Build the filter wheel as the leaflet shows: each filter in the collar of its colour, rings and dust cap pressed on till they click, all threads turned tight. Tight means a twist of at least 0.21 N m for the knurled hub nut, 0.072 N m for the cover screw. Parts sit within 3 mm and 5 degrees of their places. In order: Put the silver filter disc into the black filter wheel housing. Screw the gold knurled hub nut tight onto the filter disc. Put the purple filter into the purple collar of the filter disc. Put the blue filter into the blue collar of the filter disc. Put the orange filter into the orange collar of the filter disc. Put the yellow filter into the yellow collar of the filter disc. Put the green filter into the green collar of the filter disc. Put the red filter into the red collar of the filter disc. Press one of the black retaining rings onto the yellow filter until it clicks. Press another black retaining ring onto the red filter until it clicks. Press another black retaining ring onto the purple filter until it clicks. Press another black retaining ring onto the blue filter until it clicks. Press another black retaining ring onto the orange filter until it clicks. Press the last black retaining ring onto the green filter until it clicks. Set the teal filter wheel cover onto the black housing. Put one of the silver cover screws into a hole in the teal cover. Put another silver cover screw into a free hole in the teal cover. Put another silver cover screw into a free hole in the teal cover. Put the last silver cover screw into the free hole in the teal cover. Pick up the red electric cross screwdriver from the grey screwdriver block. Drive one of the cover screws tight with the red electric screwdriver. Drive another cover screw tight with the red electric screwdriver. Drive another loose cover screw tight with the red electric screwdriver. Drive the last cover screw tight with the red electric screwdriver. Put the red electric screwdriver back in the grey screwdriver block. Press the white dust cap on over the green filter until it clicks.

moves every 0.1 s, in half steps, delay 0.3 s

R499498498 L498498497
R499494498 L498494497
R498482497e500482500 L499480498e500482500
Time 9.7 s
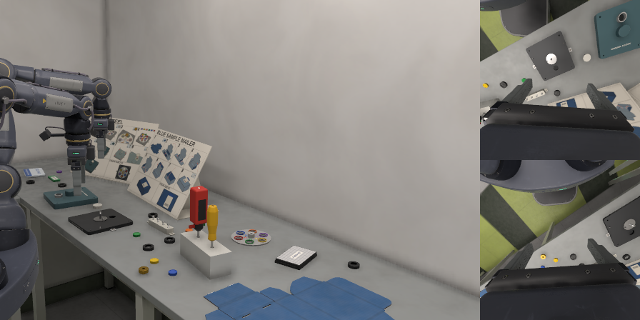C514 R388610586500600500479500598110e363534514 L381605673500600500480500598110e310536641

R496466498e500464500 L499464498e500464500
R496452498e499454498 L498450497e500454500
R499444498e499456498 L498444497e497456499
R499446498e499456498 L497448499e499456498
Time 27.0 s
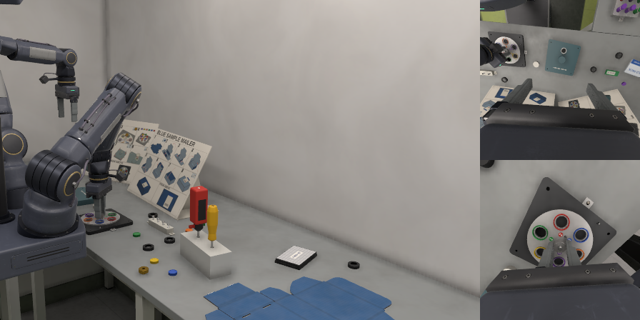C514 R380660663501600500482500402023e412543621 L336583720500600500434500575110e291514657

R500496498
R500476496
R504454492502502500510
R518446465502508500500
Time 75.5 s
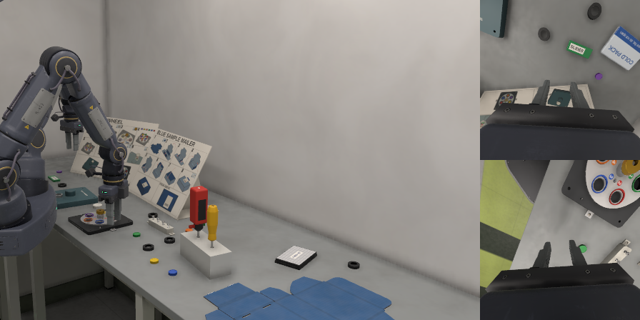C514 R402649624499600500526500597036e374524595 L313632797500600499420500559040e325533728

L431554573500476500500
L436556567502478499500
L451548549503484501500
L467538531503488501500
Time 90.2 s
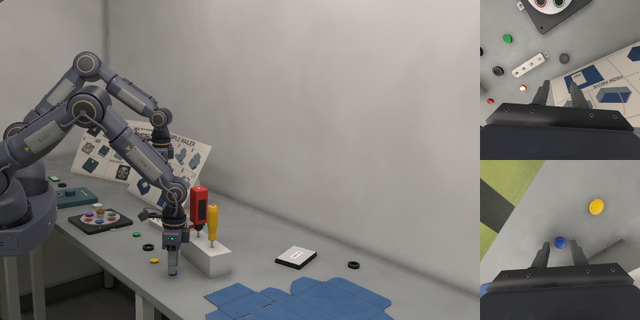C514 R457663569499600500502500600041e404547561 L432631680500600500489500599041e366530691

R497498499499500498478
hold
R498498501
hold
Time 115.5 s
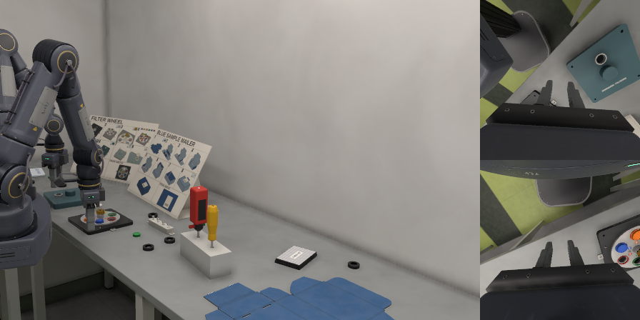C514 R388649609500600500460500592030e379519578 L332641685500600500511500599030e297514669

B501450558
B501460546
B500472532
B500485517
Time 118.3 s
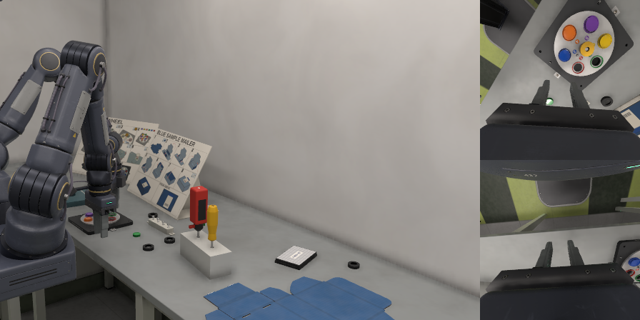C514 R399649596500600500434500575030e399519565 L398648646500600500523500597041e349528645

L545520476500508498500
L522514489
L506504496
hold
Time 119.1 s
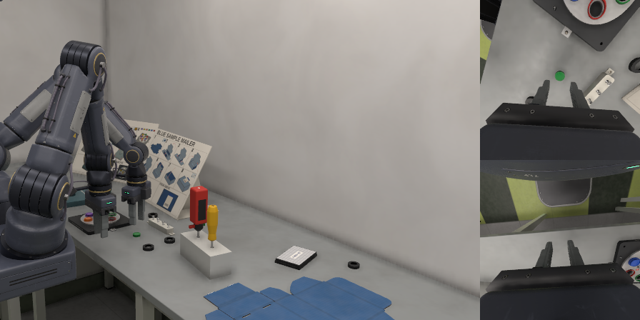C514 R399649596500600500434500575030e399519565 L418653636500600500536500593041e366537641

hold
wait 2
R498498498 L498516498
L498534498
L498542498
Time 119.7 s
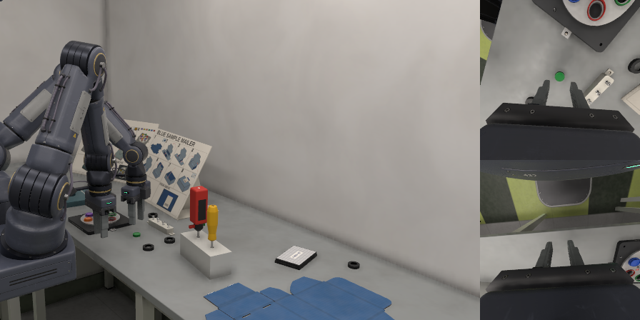C514 R399649597500600500434500575030e399519565 L418653636500600500536500593041e365537641

L500538498
L498532498
L498526500
L498514500
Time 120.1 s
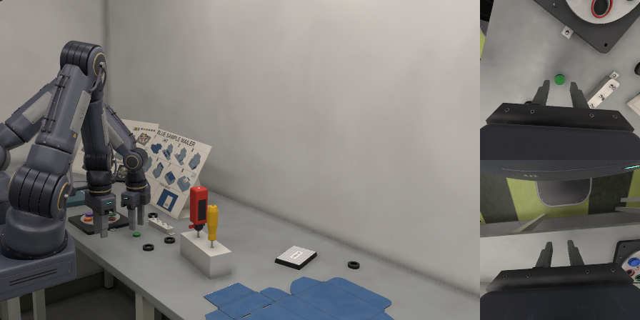C514 R399649596500600500434500575030e399519565 L418659636500600500536500593041e368540641

hold
hold
L498498498500500500478
hold
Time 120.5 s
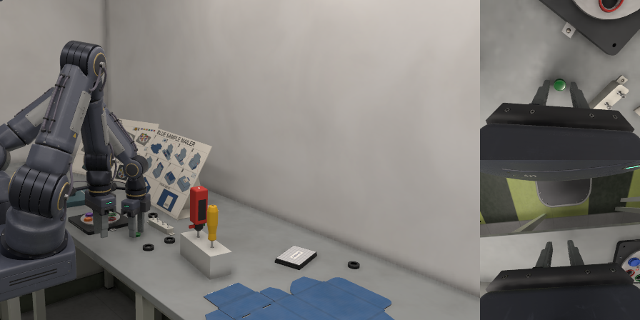C514 R399649596500600500434500575030e399519565 L418665636500600500536500593041e371543642

hold
hold
hold
hold
L498498498500500500494
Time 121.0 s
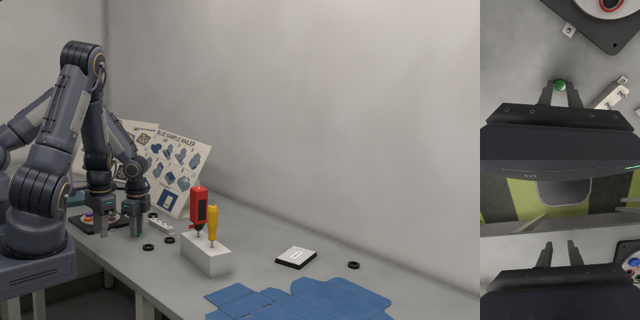C514 R399649596500600500434500575030e399519565 L418665636500600500536500593024e371543642

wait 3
L500482500
L498462502502502500500
L485440517502514500500
L470432535500526500500
L451446558500532500500
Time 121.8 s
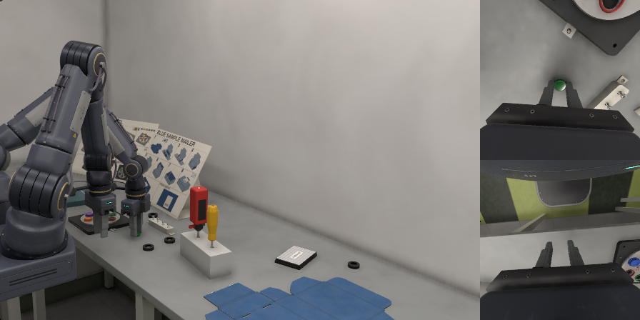C514 R399649596500600500434500575030e399519565 L418664636500600500536500593023e371542642

L435468577500532500500
L428486583500530502500
L428494587500528502500
L428500585500528500500
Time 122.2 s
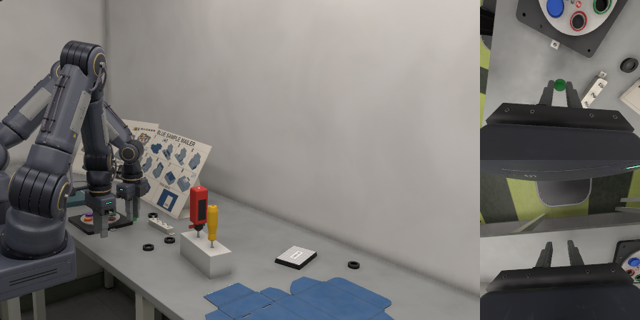C514 R399649596500600500434500575030e399519565 L412651643500600501550499587023e359535646

L432504581500528500500
L445508565500522500500
L462510544502514500500
L481506521502508500500
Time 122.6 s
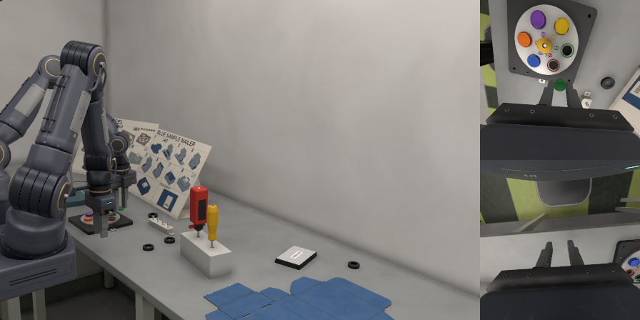C514 R399649597500600500434500575030e399519565 L398650661500600500567500575023e345533656

L494502504
L500498498
hold
hold
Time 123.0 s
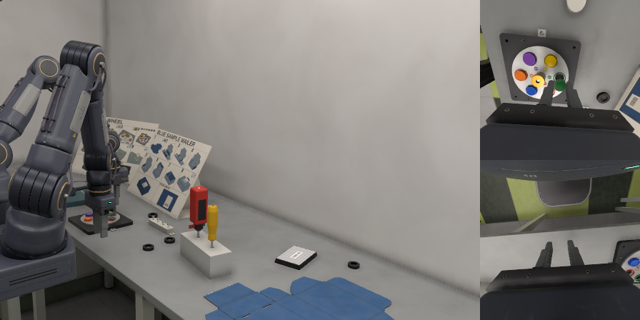C514 R399649597500600500434500575030e399519565 L389652671500600500575500566023e338534661

hold
hold
L500498496
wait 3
L500516498
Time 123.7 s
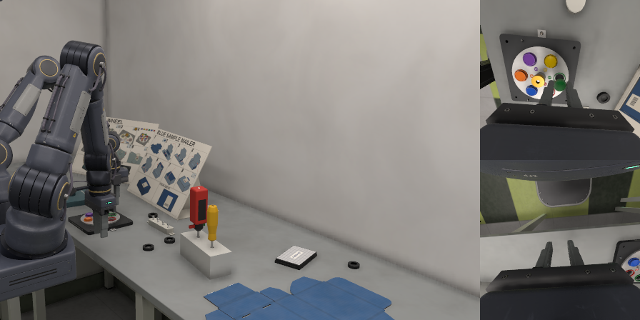C514 R399649597500600500434500575030e399519565 L389652671500600500575500566023e338534660

L500534498
L500536498
L498524498
L498512496500500500500
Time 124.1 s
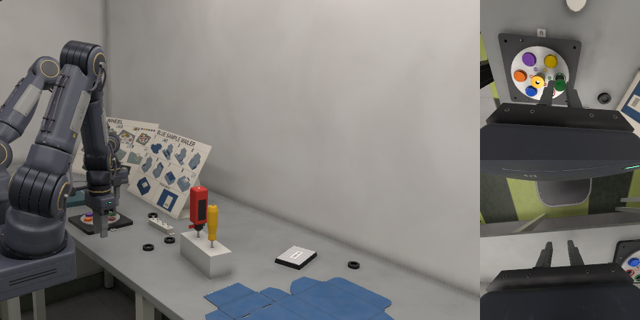C514 R399649597500600500434500575030e399519565 L389654671500600500575500566024e339535661

hold
L500500498
hold
hold
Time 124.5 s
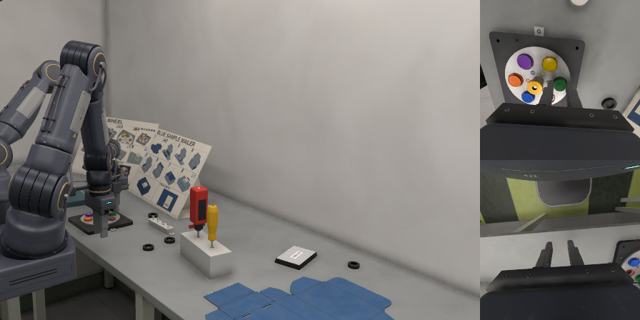C514 R399649597500600500434500575030e399519565 L389659671500600500575500566024e342538662

L500500498
L500502498
L500504498
L498504498
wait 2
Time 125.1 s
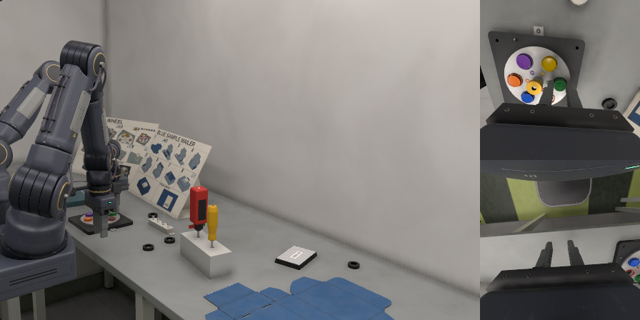C514 R399649597500600500434500575030e399519565 L389659671500600500575500566024e342538663

hold
L500500498500500500510
L500500498500500500506
hold
hold
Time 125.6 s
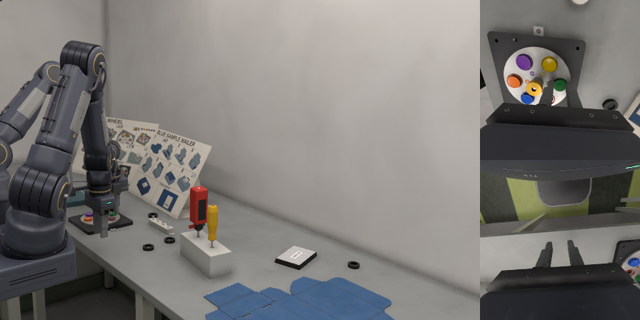C514 R399649597500600500434500575030e399519565 L389660671500600500575500566024e343538663

R502500498500502500511 L500494498
R512500503500510500500 L500474498
R524500509502518498500 L500456498
R537500512502528498500 L500462498
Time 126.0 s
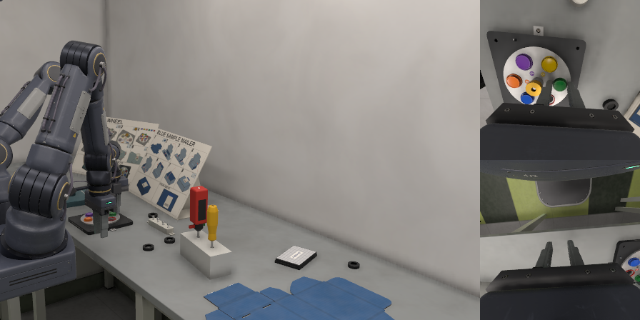C514 R399649597500600500434500575030e399519565 L389660671500600500575500566030e343539663

R547500516502536498500 L500476498500498500521
R551500520502540498500 L500474506500492500500
R551500520502538496500 L503462514500482500500
R551500518502538496500 L505452528500474500500
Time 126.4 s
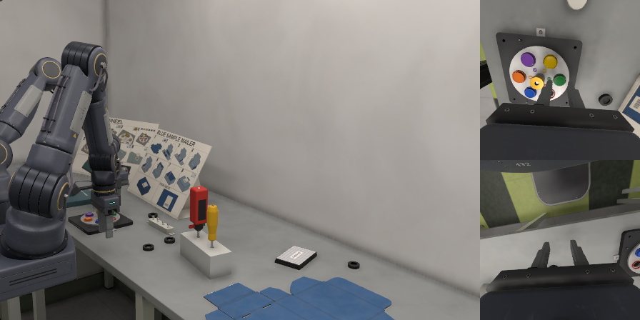C514 R403649598501600500443500582041e400519566 L389654671500600500575500566030e339535661

R551498518502538496500 L510446542500470500500
R551498518502538496500 L510448550500468500500
R549500518500538496500 L512448553500468500500
R551500518500538496500 L513450555500468500500
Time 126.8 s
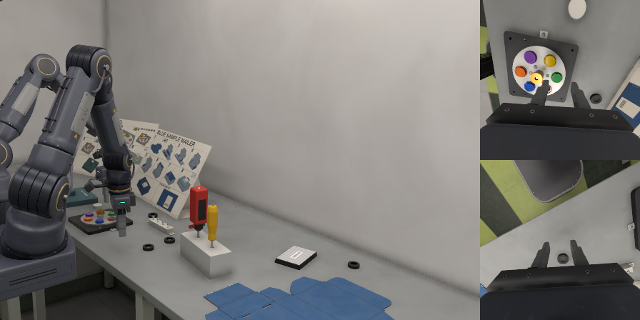C514 R414650603503600501469500595041e402521568 L390647674500600500567500574050e336532659

R551500520500538496500 L513454555500470500500
R551500520500538496500 L508464544500476500500
R551500518500538496500 L505476530500484500500
R551500518500540496500 L503486514502492500500
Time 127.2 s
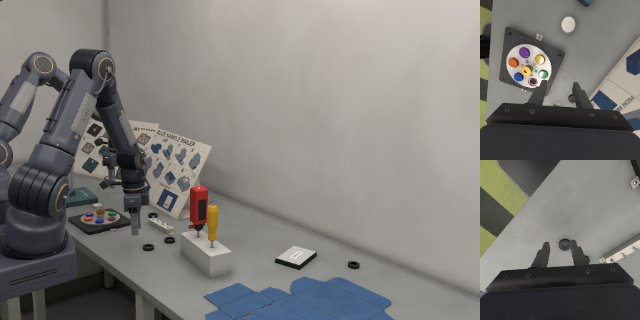C514 R425650607506600500496500600041e403524572 L392636685500600500548500588051e334531659

R551498516500540496500
R551498518500538496500
R551500518500538496500 L500500496500500500500
R551500518500538496500
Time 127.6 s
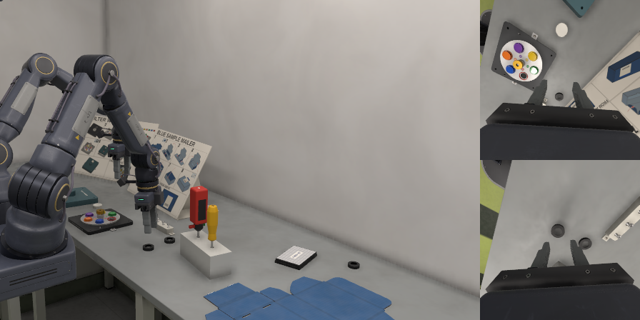C514 R436650611508600497524501597041e405527576 L394631693500600500537500593051e335532660

R551500516500538496500 L500498498
R551500516498538496500
R549500518498538498500
R549500516498538498500
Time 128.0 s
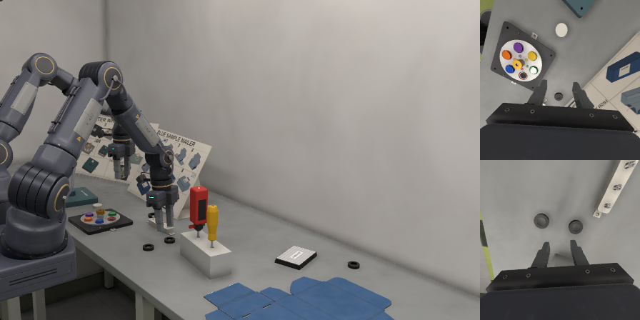C514 R446650616509599495550500587041e406532582 L394631692500600500536500593051e335532659

R549500512498538496500
R548498510498540496500
R548498508498538498500
R548498506498538498500
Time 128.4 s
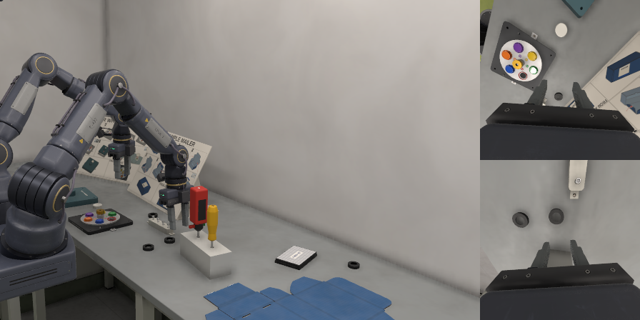C514 R457650619508599490572501570041e409538587 L394631693500600500536500593051e335532659

R546500502498538498500
R544500496498538498500
R544500490498540498500
R541498482498538498500
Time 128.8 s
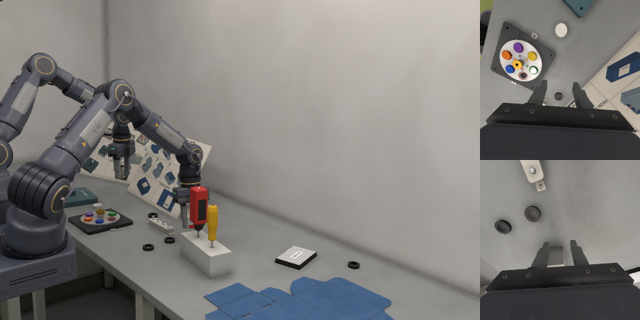C514 R467650622507599486589500547041e413545592 L394631693500600500536500593051e335532659

R539500474498538498500
R536502466498538500500
R532504464496536500500
R527512467498528500500
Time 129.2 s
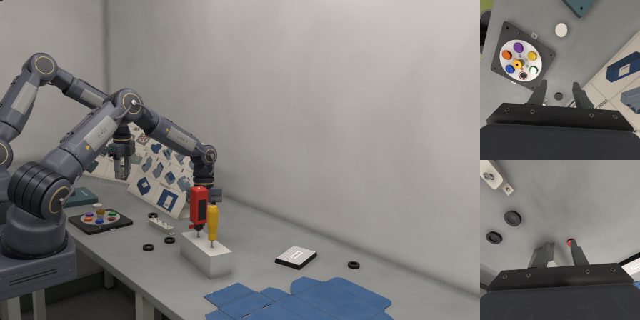C514 R476650620503598483598500520041e418552593 L394631693500600500536500593051e335532659

R517516477498518500500
R509512488500510500500
hold
hold
